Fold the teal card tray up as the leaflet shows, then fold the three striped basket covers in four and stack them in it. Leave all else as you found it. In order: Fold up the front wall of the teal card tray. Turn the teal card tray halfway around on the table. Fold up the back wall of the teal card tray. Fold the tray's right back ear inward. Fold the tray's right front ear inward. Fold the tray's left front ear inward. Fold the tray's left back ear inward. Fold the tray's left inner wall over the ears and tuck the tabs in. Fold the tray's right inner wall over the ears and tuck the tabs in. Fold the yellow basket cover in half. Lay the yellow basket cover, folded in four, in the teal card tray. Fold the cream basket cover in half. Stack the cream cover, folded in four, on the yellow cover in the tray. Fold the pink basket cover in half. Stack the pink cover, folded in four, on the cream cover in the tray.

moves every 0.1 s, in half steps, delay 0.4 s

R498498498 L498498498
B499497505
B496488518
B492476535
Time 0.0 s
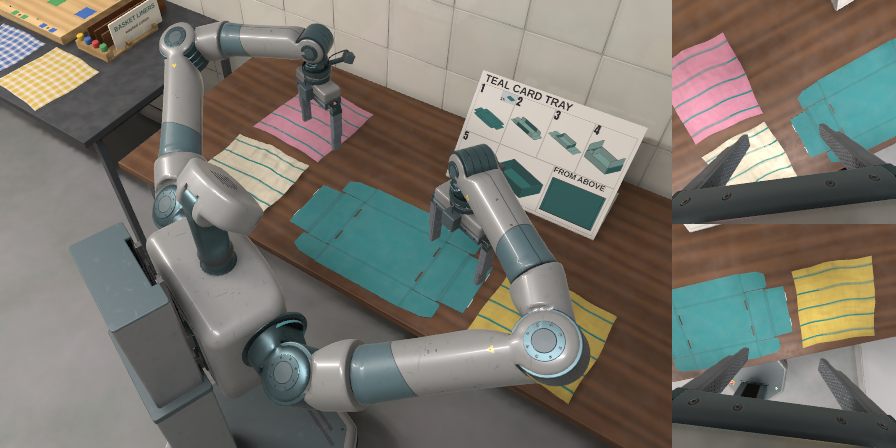C550 R549758449500600500555500417128e566704367 L477767560500600500555500417128e396714581

B489466550
B488459560
B487455565
B487455566
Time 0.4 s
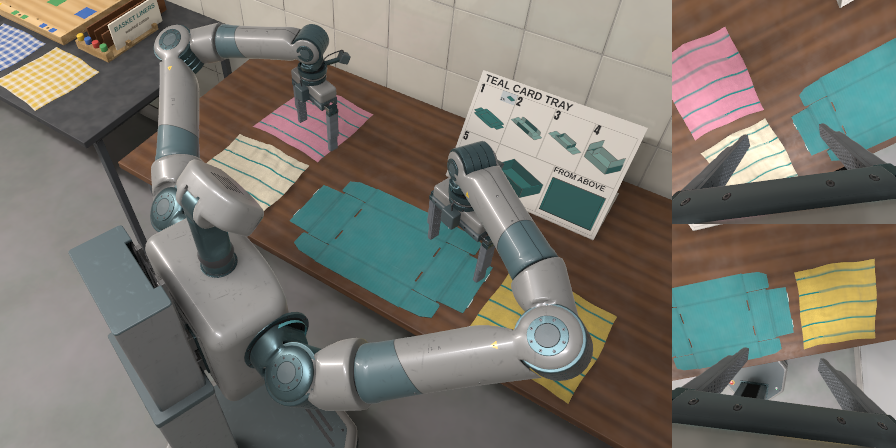C550 R548758451500600499558500419128e567704368 L473767560500600499558500419128e394714579

B488459561
B490466551
B492476536
B496488519
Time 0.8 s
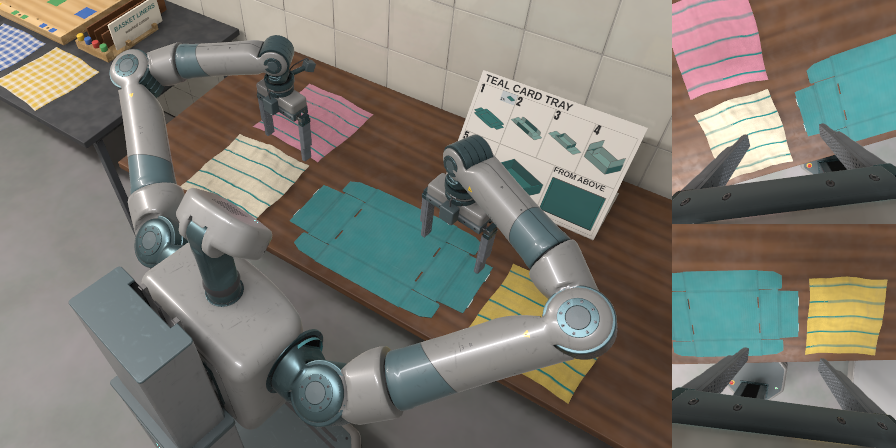C550 R547758454500600500570500429128e580704377 L456766550500600500570500429128e373713555

hold
hold
hold
hold
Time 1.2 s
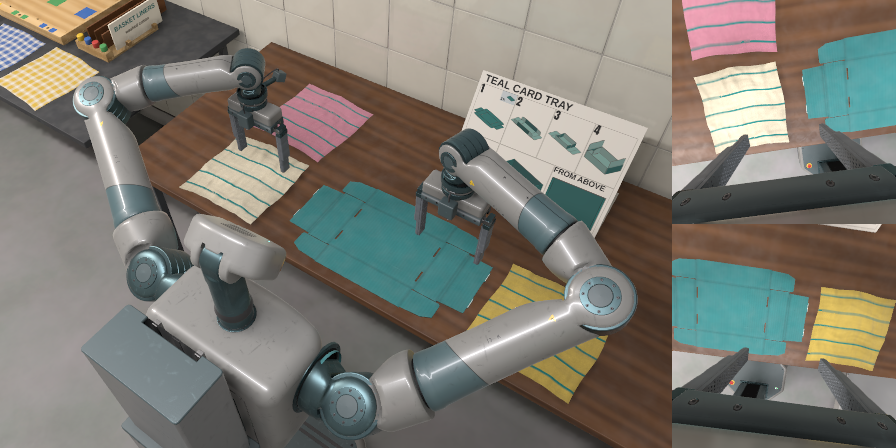C550 R546758458500600500581500441128e589704387 L440766538500600500581500441128e357714531

hold
hold
hold
hold
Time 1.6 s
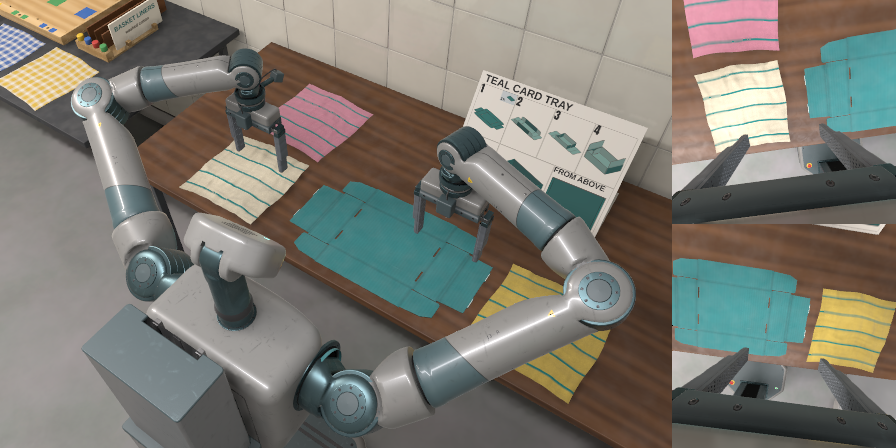C550 R545758459500600500581500441128e590704388 L440767539500600500581500441128e357714530

R495508505 L514506499500510500460
R492518513 L531512498500518500460
R488526520 L547518499500526500460
R488530522 L553522500500530500475
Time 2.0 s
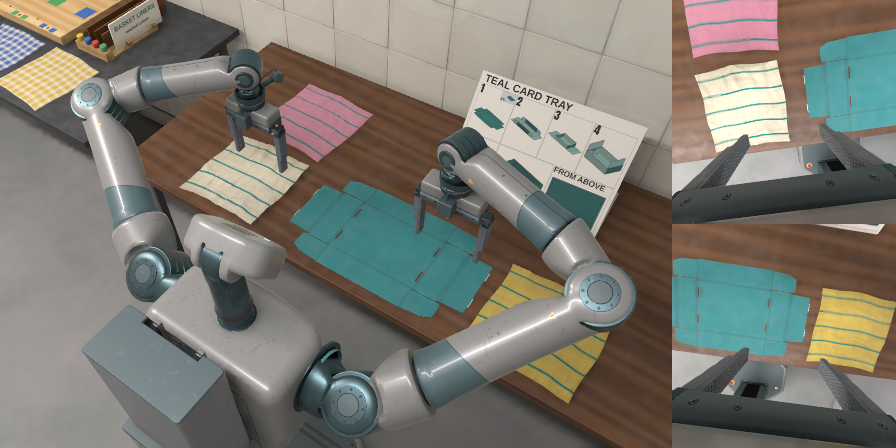C550 R545758459500600500581500441128e590704388 L440767538500600500581500441128e356714530

R485532524 L555524498500534500500
R485532526 L557524498500534498500
R483534527 L560526497498536498500
R485536528 L563526500498536498500
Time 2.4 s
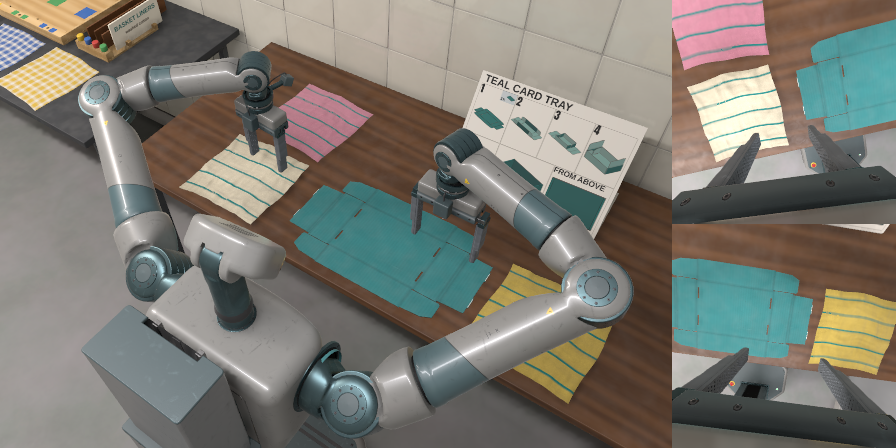C550 R544761461500600499581500441128e590705390 L445769538500600500574500433074e360714532

R482538529 L565528500500538500500e566504516
R482538529e493512537 L567528498500540500500e568504515
R482540531e491512537 L567530498500542500500e570506515
R482540531 L569530499500542498500
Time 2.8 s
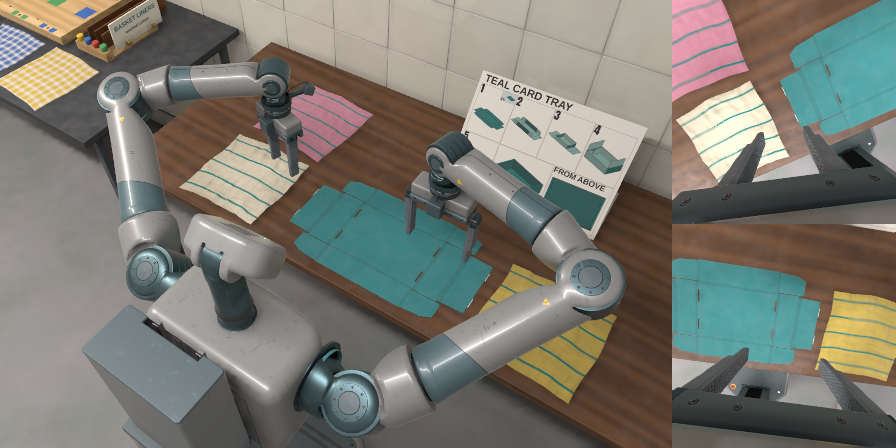C550 R541767466500600500581500441128e589707396 L455774539500600499558499419070e370714535

R482542531 L571532499500542498500
R482542533 L571532499500542498500
R482540533 L571532499498542500500
R482540533 L571530499498542500500
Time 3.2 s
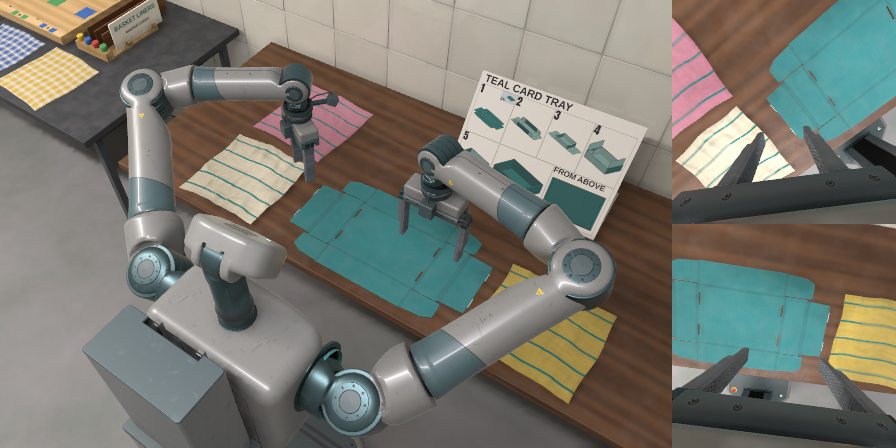C550 R539773471500600499581500441128e588709402 L466778539499600498540499408070e381715538

R482540531 L571530499500542498500
R482540531 L571530499500542498500
R480540531 L569530499500542498500e575518500
R480540531 L569530499500542500500
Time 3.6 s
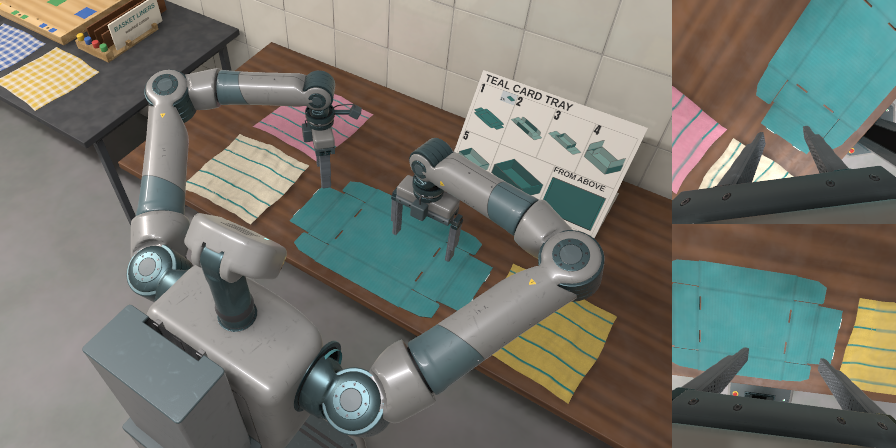C550 R535781477500600499581500441128e586712409 L478784539499600498515498401070e393718540

R482540531 L567530498500540498500
R484538530 L565528498500538498500
R484536530 L561526499500536498500
R483534527e486516530 L559524499500536498500
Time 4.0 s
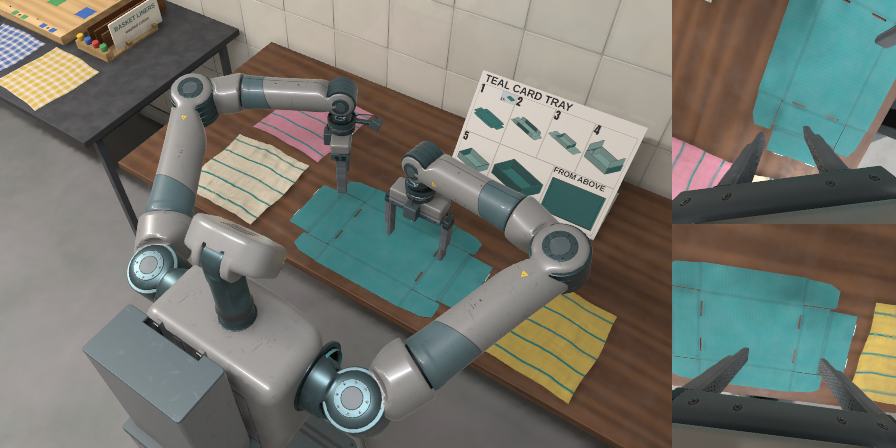C550 R532789484500600499581500441128e584716416 L492791540499600497487497401070e406721541

R483532525 L557524498500534500500
R485530524 L555524500500532500500
R486528522 L551522499500530498500
R488526520 L545520498500528498500
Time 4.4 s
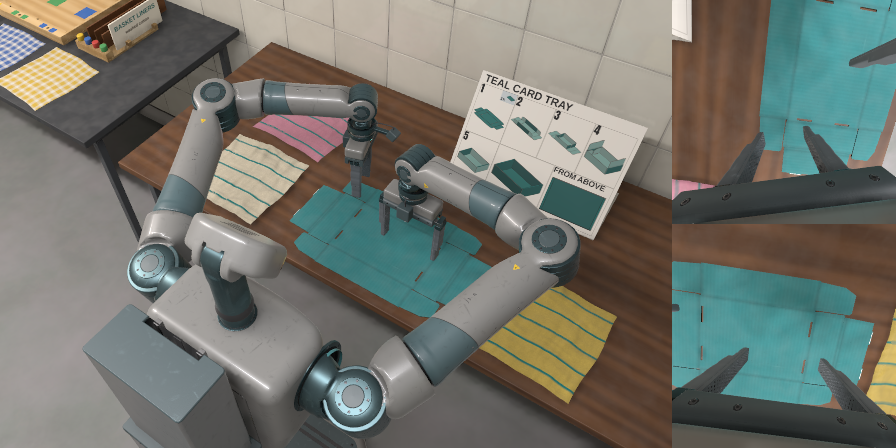C550 R529796489500600499581500441128e582720422 L503796540498600497464497407070e418725540

R491516515 L531512498500520498500
hold
hold
hold
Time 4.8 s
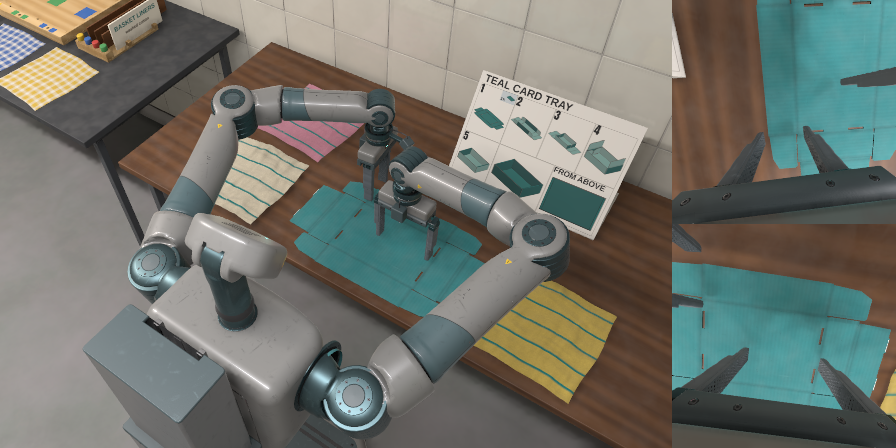C550 R527802494500600499581500441128e579723427 L513800540498600497447496416070e428729538

hold
hold
R498498498 L498496500
hold
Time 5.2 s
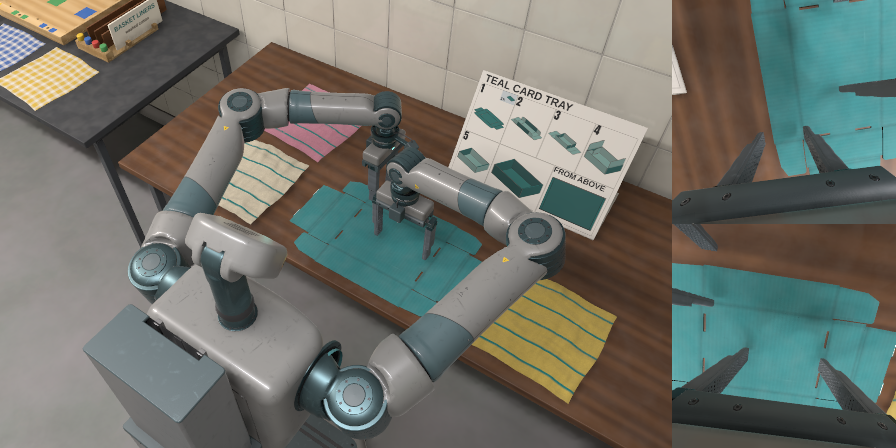C550 R526803495500600500581500441128e578724429 L516802540498600497441496419070e432731537

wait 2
R498506498 L496508497
R498512498 L497520495e502508500
R498520498 L495530495
R500520498 L497530495
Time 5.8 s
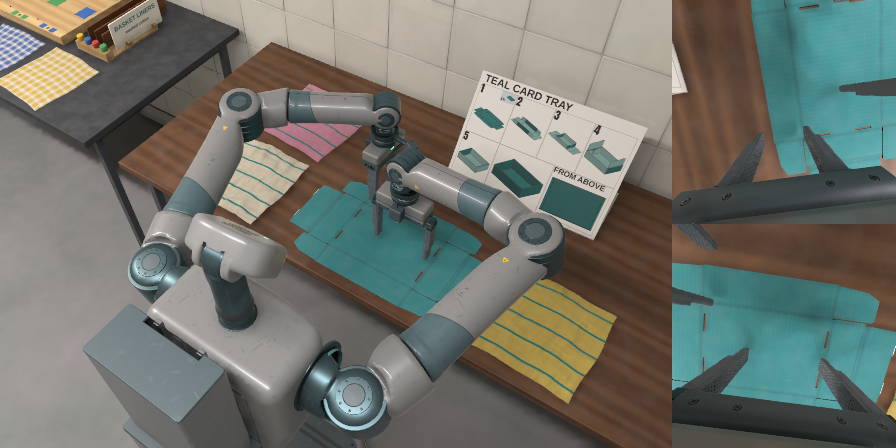C550 R526803495500600500581500441128e578724429 L516801540498600497441497419070e432730537

R500518498 L497522495
R500514498 L497514495
R498510498 L497510495
R498508498 L497508495
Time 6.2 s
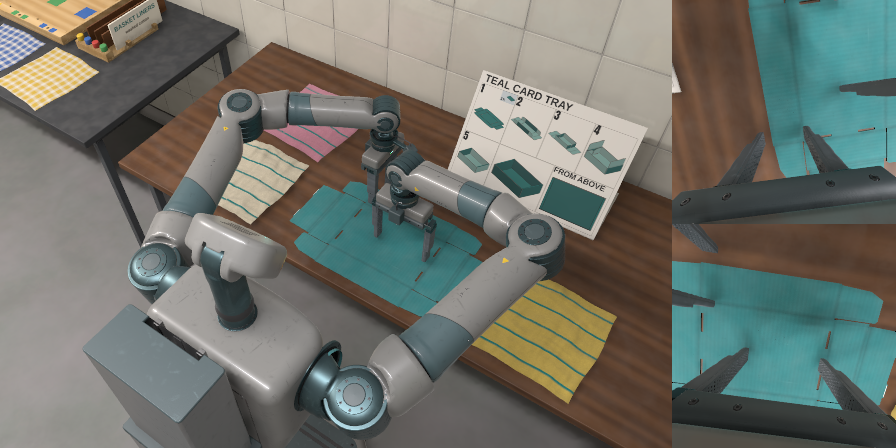C550 R526806495500600500581500441128e578725429 L515805540498600497441497419070e432731538

R498506498
hold
hold
L498500498
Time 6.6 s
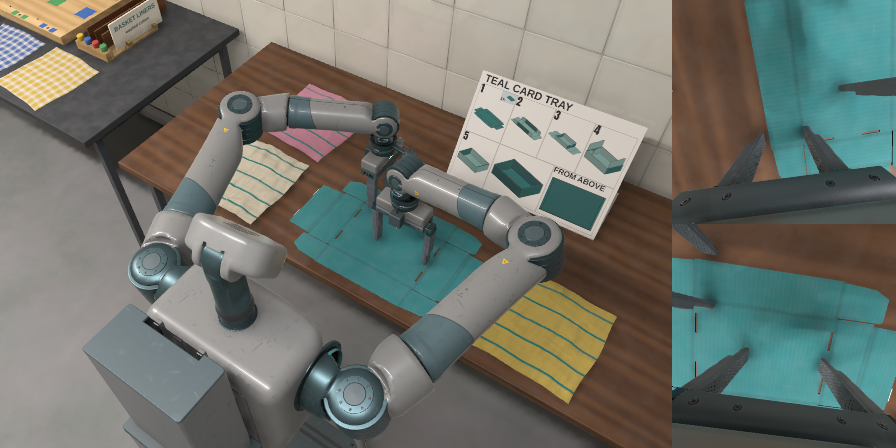C550 R526808495500600500581500441128e579727430 L515808539498600497441497419070e431733538

R498504498
R498506498 L499500496
L499500496
R498508498
hold
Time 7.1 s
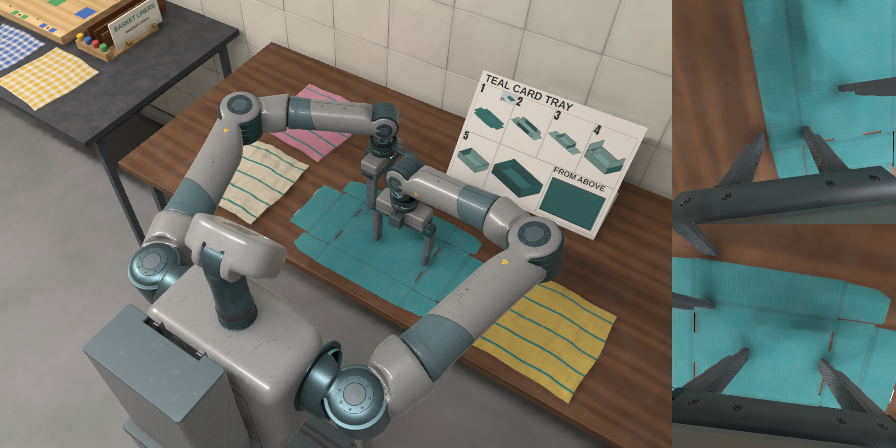C550 R526809495500600500581500441128e579727430 L515809539498600497441497419070e431734538

hold
L498500498
L495500495
L493500493
L494500491
L494500491
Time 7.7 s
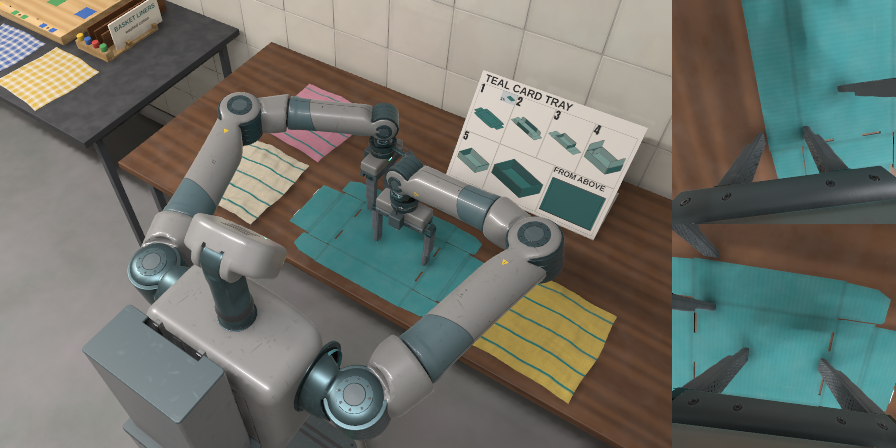C550 R526809495500600500581500441128e579728430 L515809539498600497441497419070e431734538

L494500491
hold
hold
R500508500
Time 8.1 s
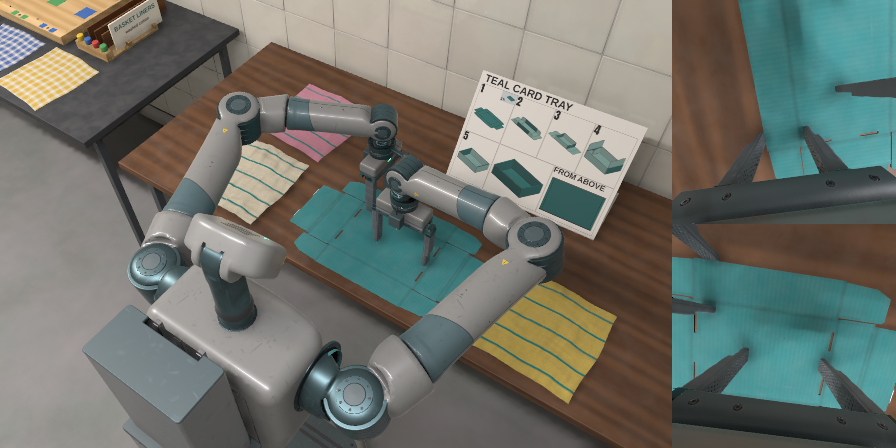C550 R526809495500600500581500441128e579728430 L514809538498600497441497419070e431734538

hold
hold
L497496495
L497492495
L497488495
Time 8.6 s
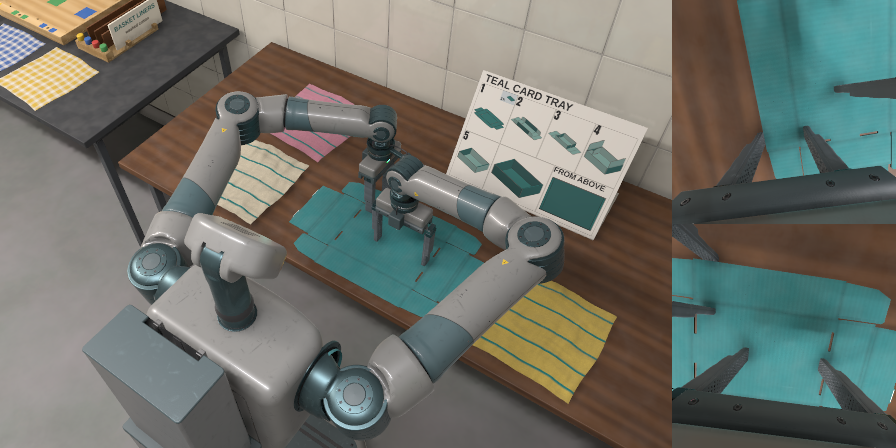C550 R526809495500600500581500441128e579728430 L514809537498600498441497419071e430734539

L499486496
L499484496
L497480493
L497478493
L495478495
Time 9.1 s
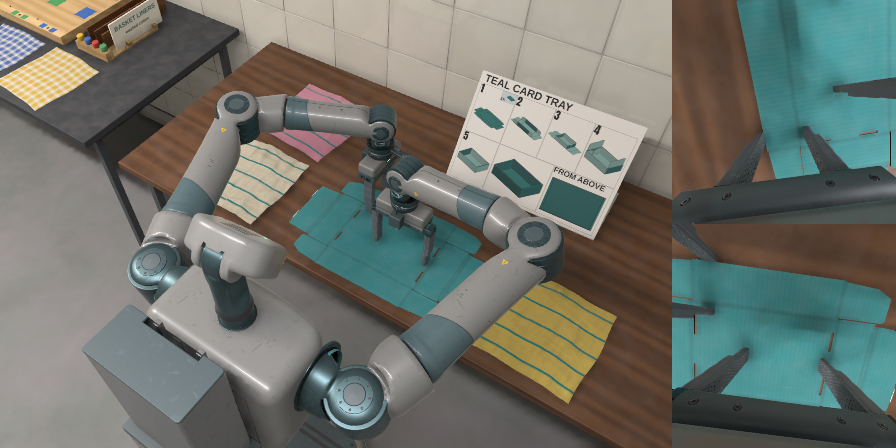C550 R526809495500600500581500441128e579728430 L513808537498600498441497419071e430733539

L495478495
L495478493
L496478491
L494478491
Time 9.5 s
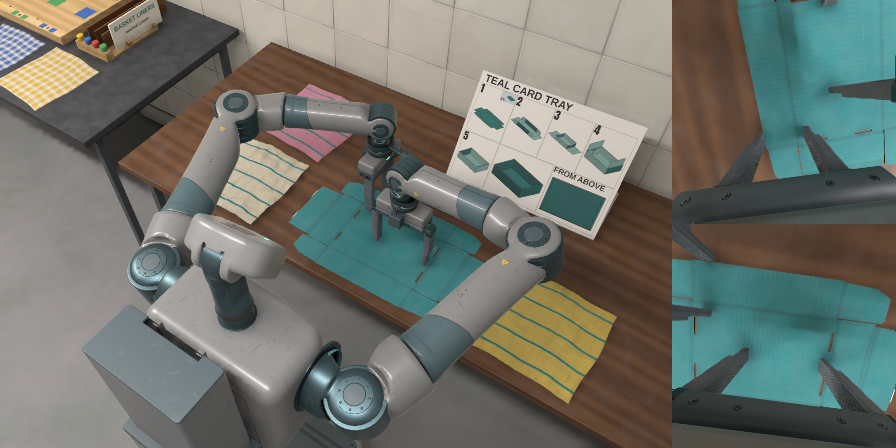C550 R526809495500600500581500441128e579728430 L513805536498600497441497419070e429732538

L492480488e496484497
L490480488
L490482488
L492484488
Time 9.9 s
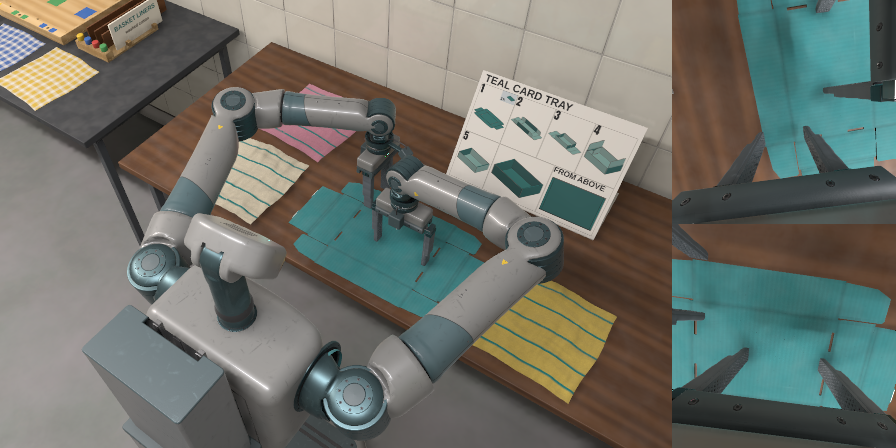C550 R526809495500600500581500441128e579728430 L512802535498600497441497419070e429730538

L494490491
hold
hold
hold
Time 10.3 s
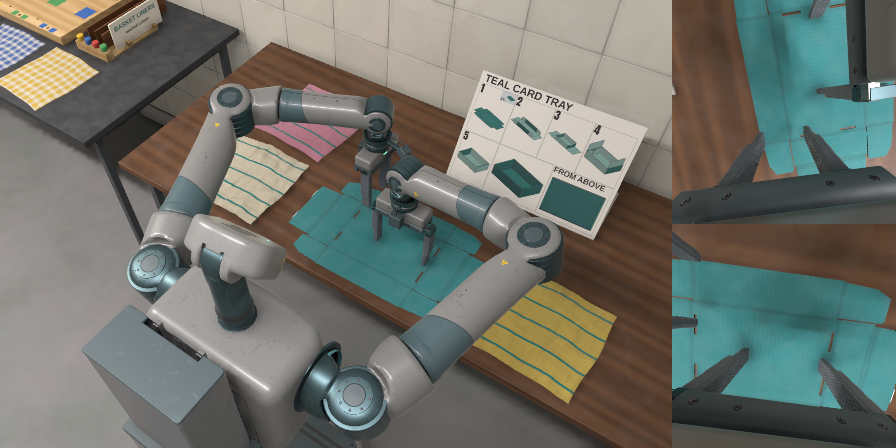C550 R526809495500600500581500441128e579728430 L511799533498600497441497419070e427727538

L508508510500498500500
R500510498500500498500 L517518519
L522530524500498500500
R500512498498500498500 L521536520500498500500
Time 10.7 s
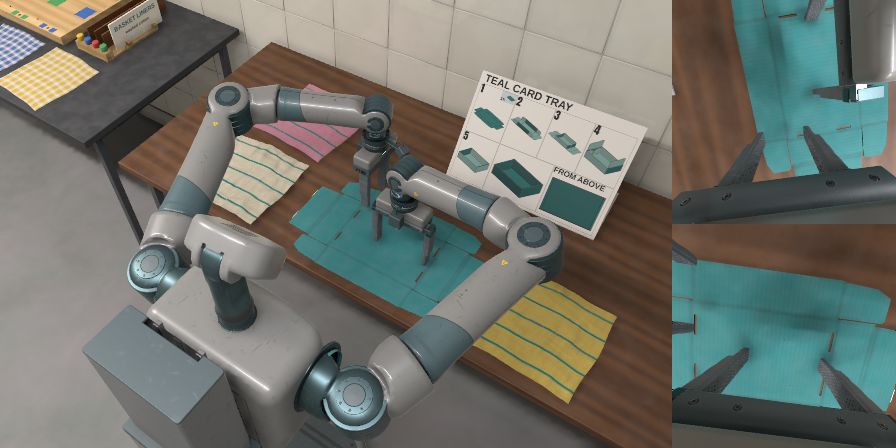C550 R526809495500600500581500441128e579728430 L510797532498600497441497419070e427727538

R500514498 L516540513
L511540508
L506534503
L502522500
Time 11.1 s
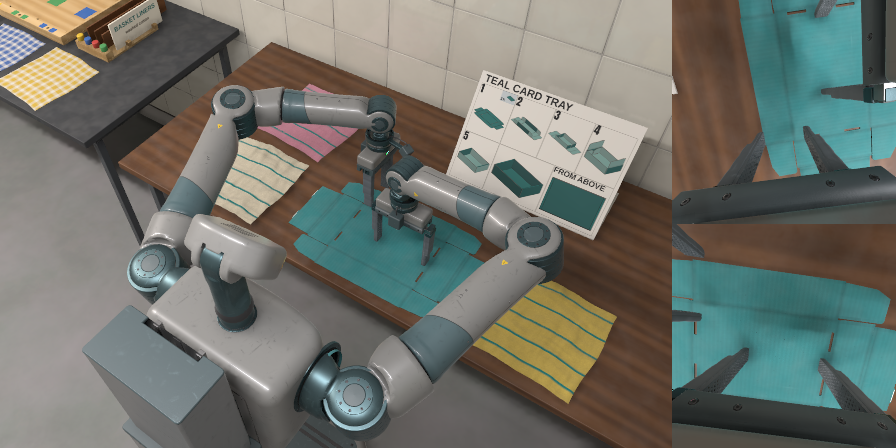C550 R526809495500600500581500441128e579728430 L513801535498600497442496419070e429729538

L498514498
L499508496
hold
L498500498
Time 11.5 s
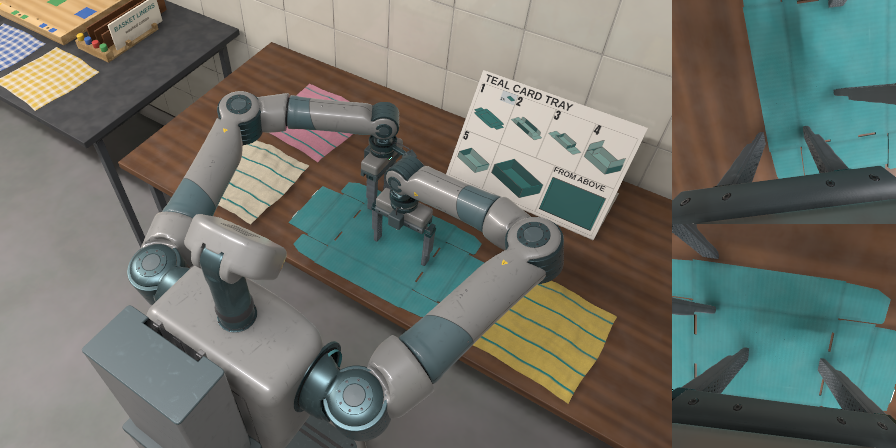C550 R526809495500600500581500441128e579728430 L515807537498600497443496418070e431733538

hold
hold
hold
hold
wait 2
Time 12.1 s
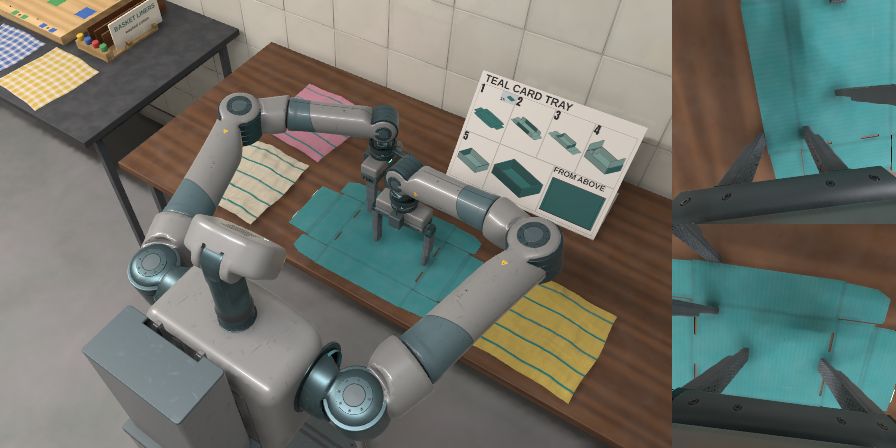C550 R526809495500600500581500441128e579728430 L515809537498600497442497418070e431734538

L500502500
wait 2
L499502496
L495502493
L494500491
L494500491
L494500491
L494498491
L495494493
L497492493
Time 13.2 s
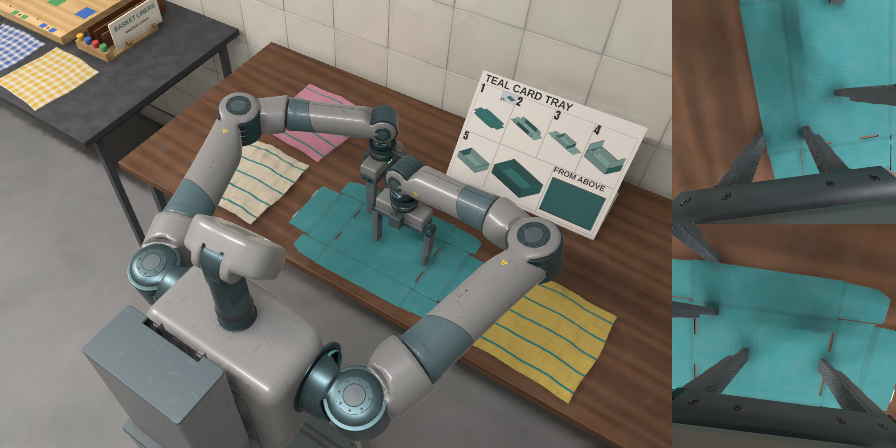C550 R526809495500600500581500441128e579728430 L514809536498600497442497418071e431734538

L497490493e500490498
L497488493e500490498
hold
hold
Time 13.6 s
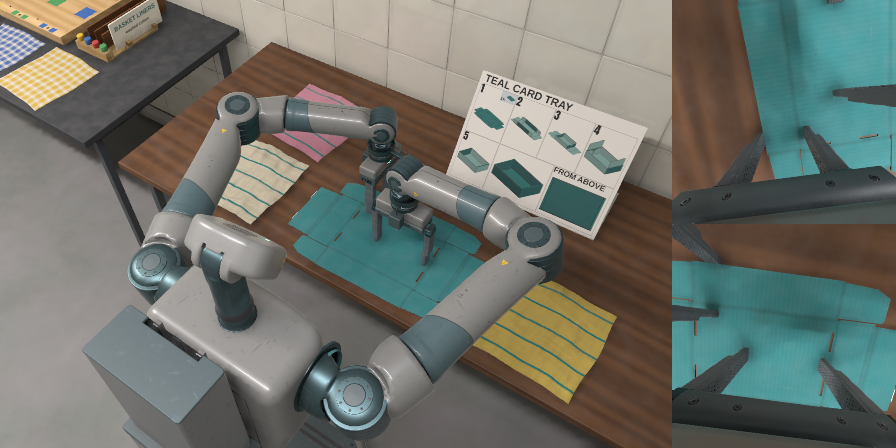C550 R526809495500600500581500442128e579728430 L514809536498600498443497418072e430734539

hold
L497492493
L498488491
L496482491
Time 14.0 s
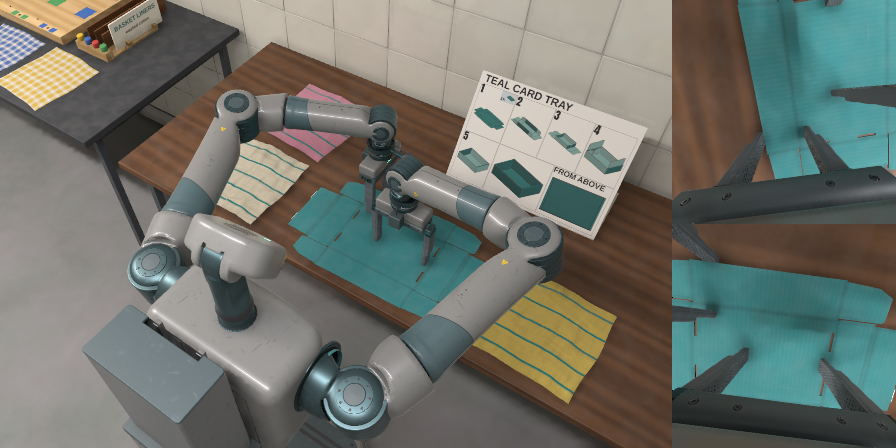C550 R526809495500600500581500442128e579728430 L514807536499600498443497418072e430732538

R502514498499502496500 L496480489
L494478489
L495478493500500500500
L495482495
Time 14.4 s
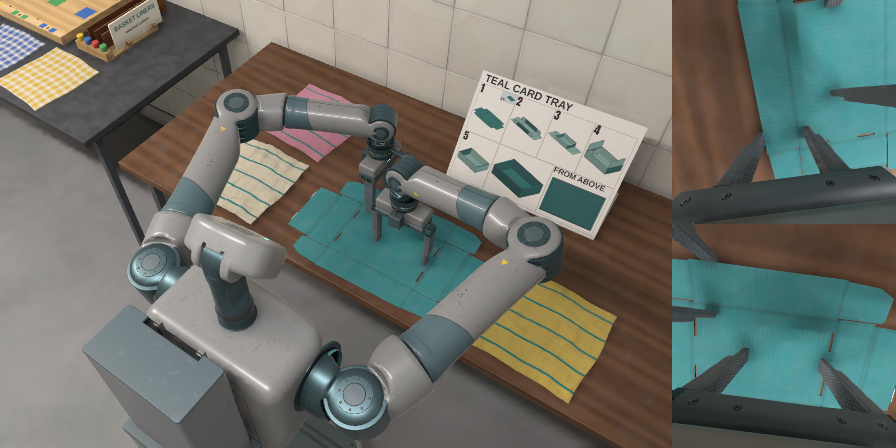C550 R526809495500600500581500442128e579728430 L513807535498600498443497418072e430732538

L495482493
L494482491
L494482491
L492484488
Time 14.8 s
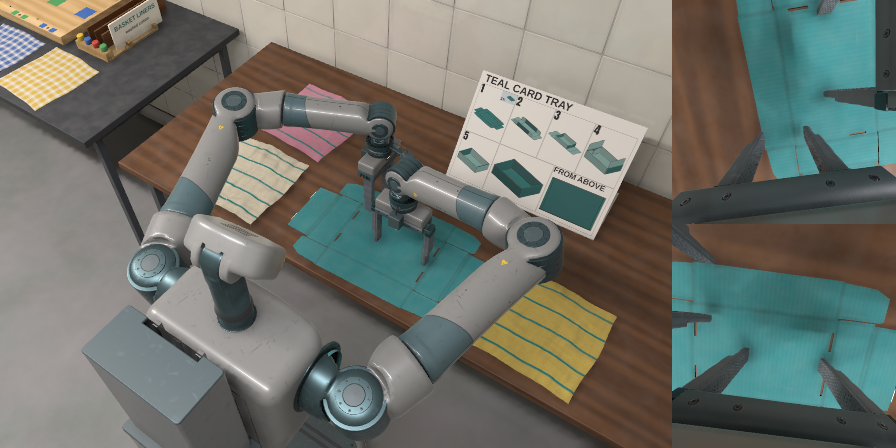C550 R525809495500600500581500442127e579728430 L513803534498600497443497418070e429730538

L492484488
L492486488
L492486488
hold
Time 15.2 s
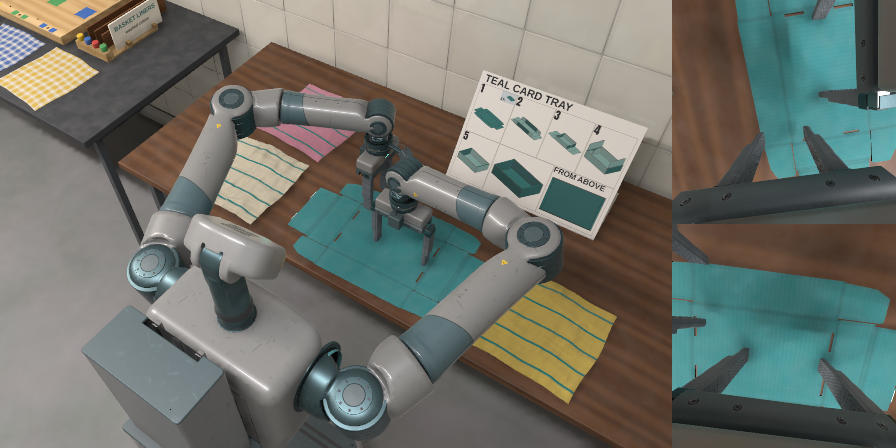C550 R525809495500600500581500442127e579728430 L512801533498600498443497418070e428728538

hold
hold
hold
L514506511500500500490
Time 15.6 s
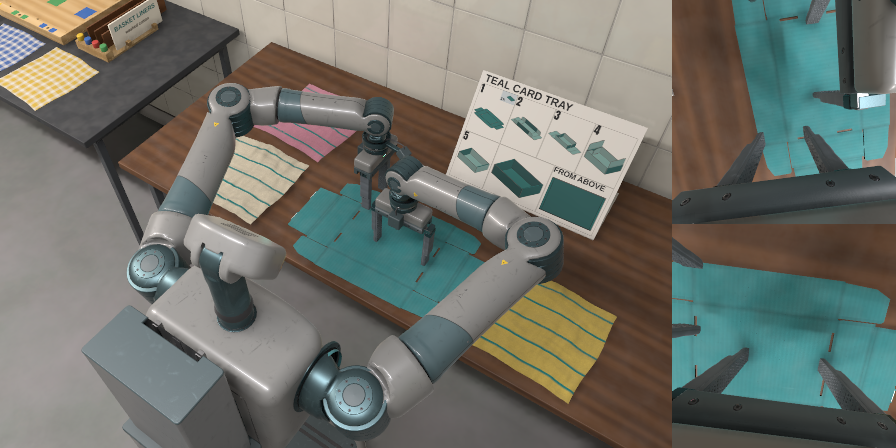C550 R525809495500600500581500442127e579728430 L510798531498600498443497418070e427727538

L531514520
L540526526500498500500
L538536523e543520490
L530544514500498500500
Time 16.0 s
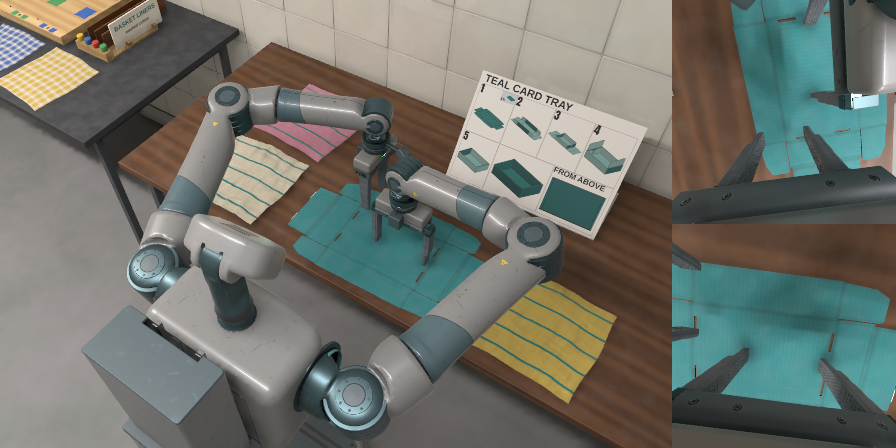C550 R525809495500600500581500442127e579728430 L510797530498600498443497418070e427727538

L522548504
L513538498
L505526497
L499512496
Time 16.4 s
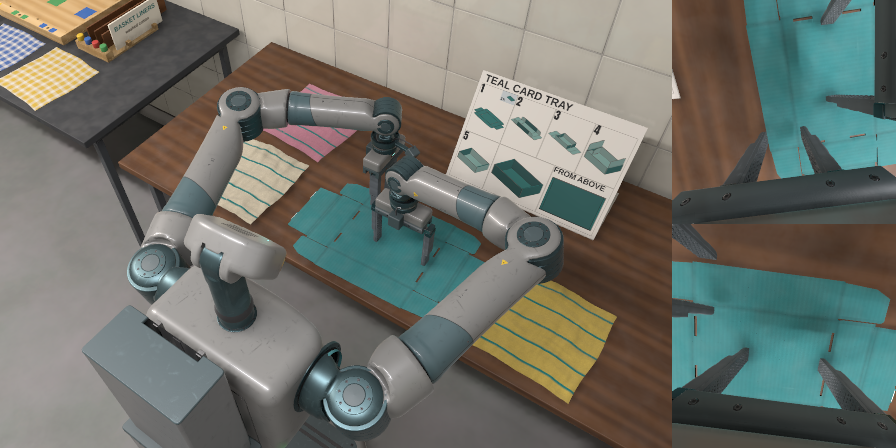C550 R525809495500600500581500442127e579728430 L516802534498600497443496418060e432730537

L495506495
L495502493
L495500493498500498500
L495500493493500493500
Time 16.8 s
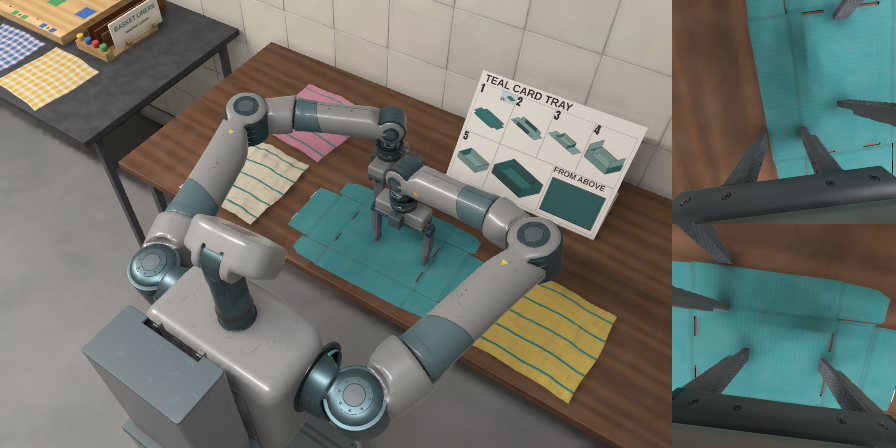C550 R525809495500600500581500442127e579728430 L519808534498600497444496418060e435733537

L495498493488500486500
L495498493482500476500
L495496493477500471500
L495496493474498467500
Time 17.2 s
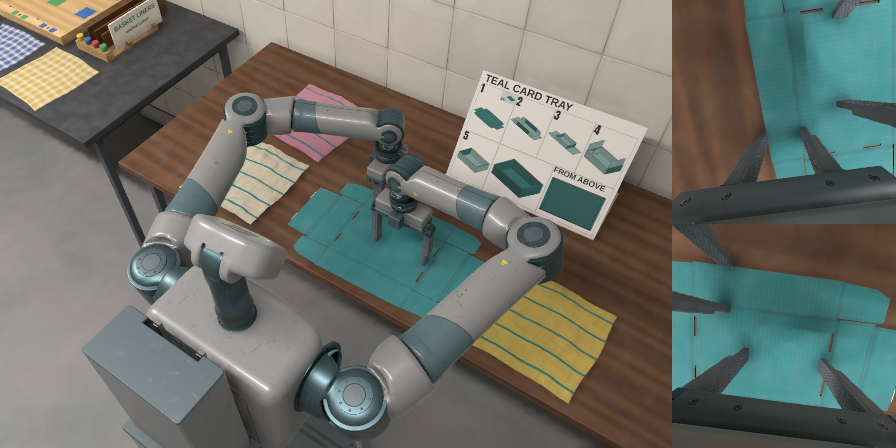C550 R525809495500600500581500442127e579728430 L518809534499600497444497417061e435733537

L495496495474498465500
L495496495474498465500e423546518
L495496495476500467500
L495496495482500478500
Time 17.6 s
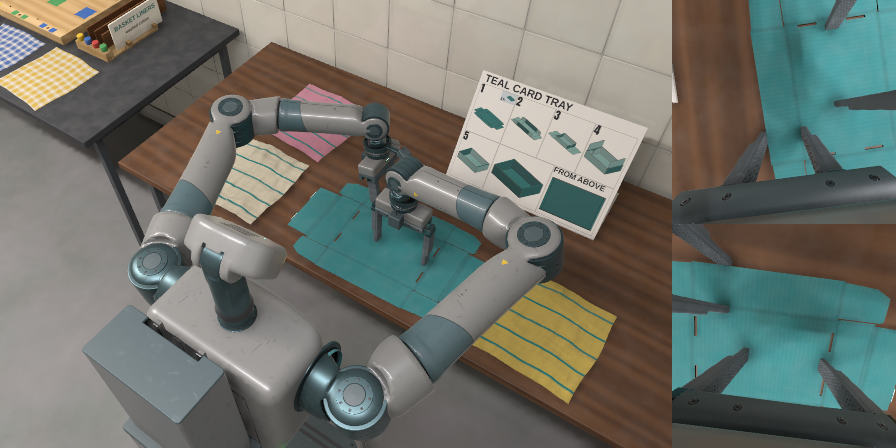C550 R526809495500600500581500442128e579728430 L518808534513598487443497418062e426737540

L497498495
hold
hold
L499490496488500510500
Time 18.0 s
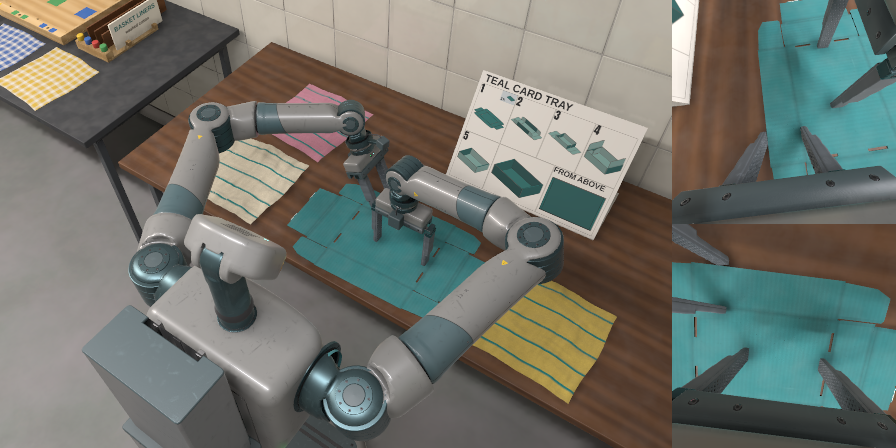C550 R526809495500600500581500442127e579728430 L518808534534590474443497418062e412745544

L499480496477500516500
L499470496467500524500
L497466493463500526500
L498462491463500526500
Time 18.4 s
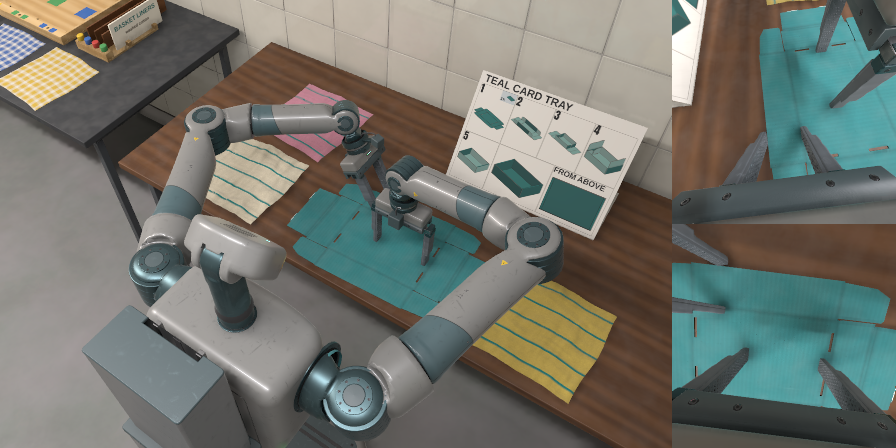C550 R525809495500600500582500442127e579728430 L517807534536589472443497418062e409747544

L496462489465500522500
L494464489474500518500
L494468489483500513500
L492472486491500506500e515490497
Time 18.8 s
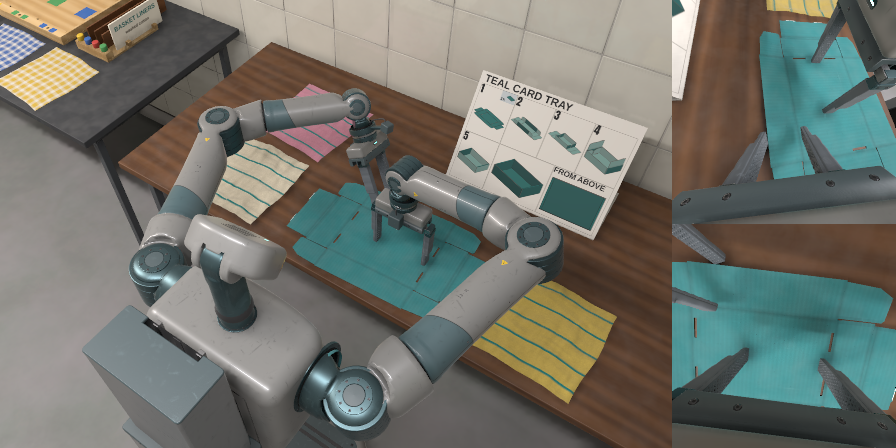C550 R525809495500600500582500442127e579728430 L517803534525586456446474420062e417747543

L491478484e498484500
L492486488e498488502
L495492493e502496500
Re494502511 L498496498
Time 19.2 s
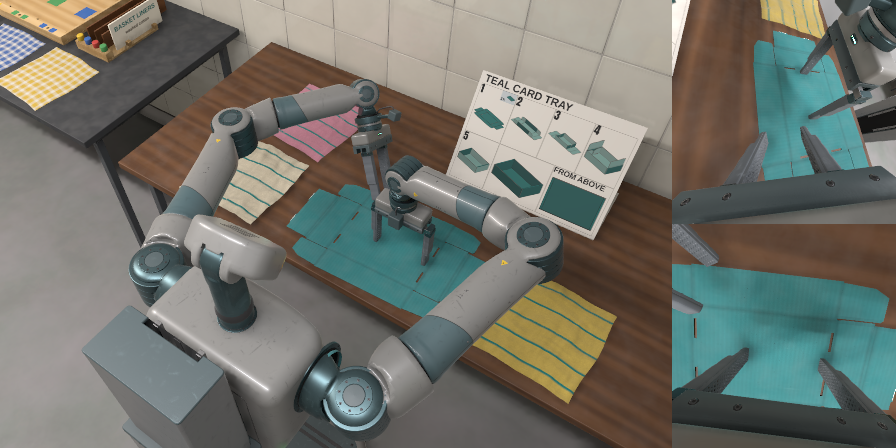C550 R525809495500600500582500442128e579728430 L516797532516581443449457425060e425747541

hold
hold
R501510496498502498500
R499506494500502500500
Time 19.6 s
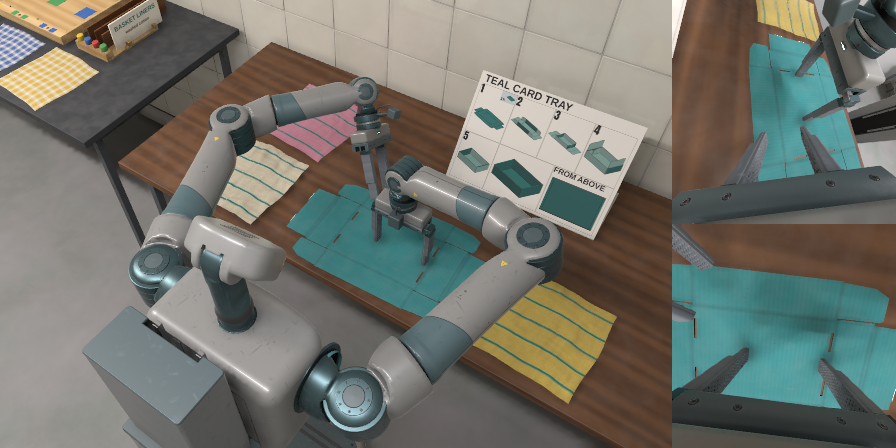C550 R525809495500600500582500442128e579728430 L515795530516580442449456426060e424745541

R492506486
R488506479500504500500
R482506474
R481506472500504500500
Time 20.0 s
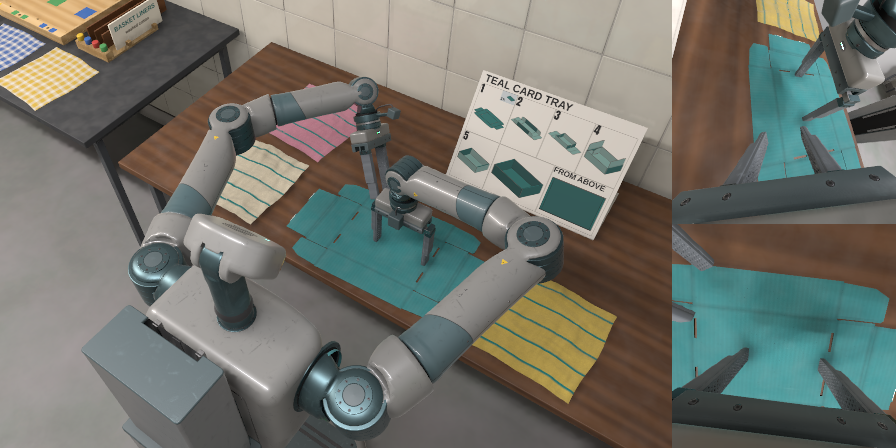C550 R525809495500600500582500442128e579728430 L515795530516580442449456426060e424744541

R479506472
R480506474
R485506481498502502500
hold
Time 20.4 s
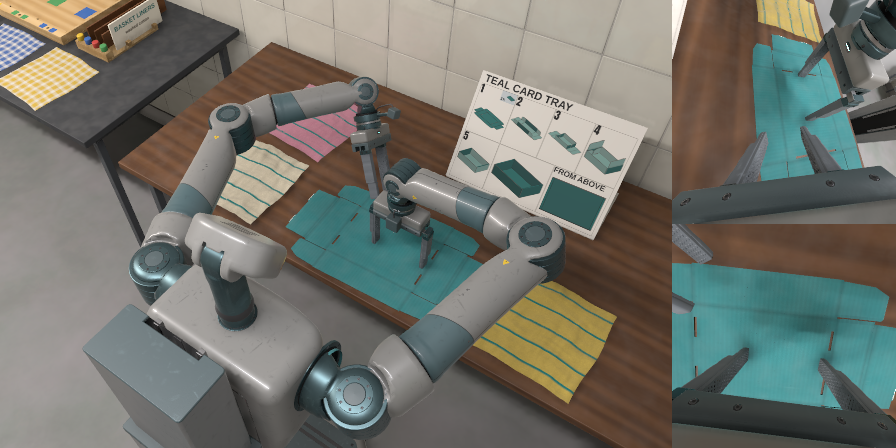C550 R524809492500600500581500441128e579727429 L515795530516580442449456426060e424744541

hold
hold
hold
R492506488500502500500
